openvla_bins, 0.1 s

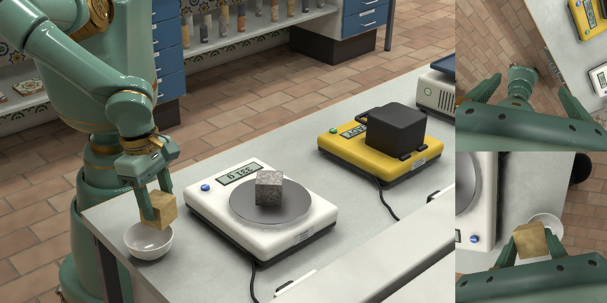R -128 100 1114, 19 88 43, -52 46 -72, 50. L 100 -415 1482, 3 86 51, -12 51 -85, 110. Camera 745, -3 -86 -51

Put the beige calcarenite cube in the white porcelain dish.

125 131 127 128 129 128 92 128 128 128 128 128 128 255
